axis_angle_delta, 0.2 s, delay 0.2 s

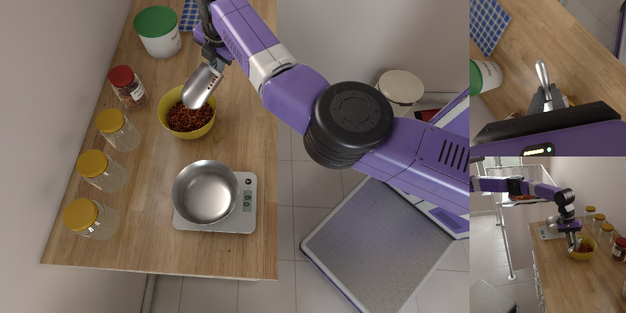R 383 -772 147, -9 -30 -95, -25 93 -27, 17. Camera 691 -299 710, -25 -35 -90, -75 66 -5

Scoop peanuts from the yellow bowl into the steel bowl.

position: 1.5 -2.0 1.1; rotation: -0.30 0.58 0.76 17.0; gripper: 0.0
